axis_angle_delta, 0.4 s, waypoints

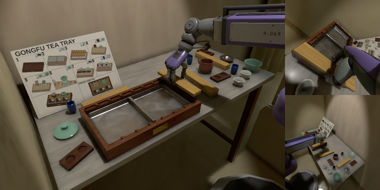R 539 121 108, -2 -10 -99, 14 98 -11, 39, tips 14 18 122, 24 72 123, 6 72 123, -8 29 64, -17 31 56. Base. Camera 55 735 575, 62 -53 -58, -66 -75 -3

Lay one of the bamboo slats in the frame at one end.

position: -0.1 3.1 -1.0; rotation: -0.33 0.16 0.93 0.7; gripper: 2.4; thumb: 0.1 1.5 -0.3; index: 0.0 -0.8 -0.1; middle: -0.1 -0.8 -0.2; ring: 0.0 0.0 -0.1; little: 0.1 0.0 0.1
